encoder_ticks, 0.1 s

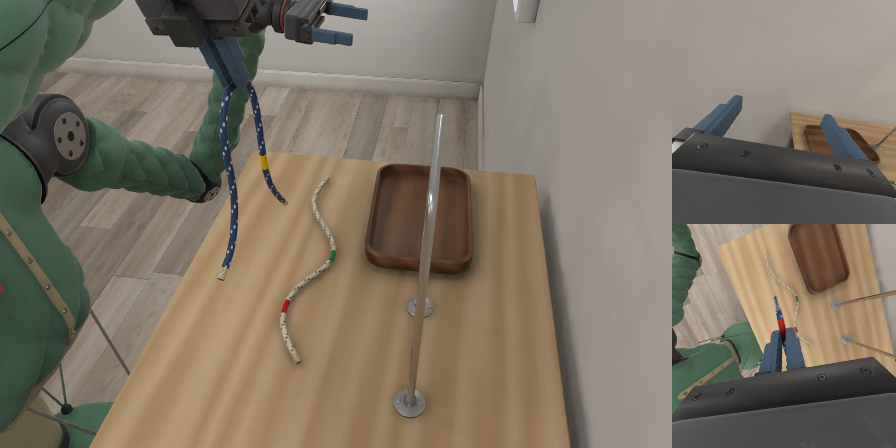R joints 129 24 -83 116 122 -77 -166, 482 133 1194, 14 30 -94, 98 -15 10, 8. L joints 5 44 49 136 -116 72 5, 543 597 1078, 99 -8 -8, -8 -100 -2, 110. Torso joints 458. Camera 720 -432 1476, -16 75 -65, 98 19 -2
3514,2325,1108,3362,3437,1170,155,8,2102,2551,2611,3599,729,2864,2100,110,458

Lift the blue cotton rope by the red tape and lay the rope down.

3514,2325,1108,3362,3437,1170,155,0,2102,2551,2611,3599,729,2864,2100,110,458
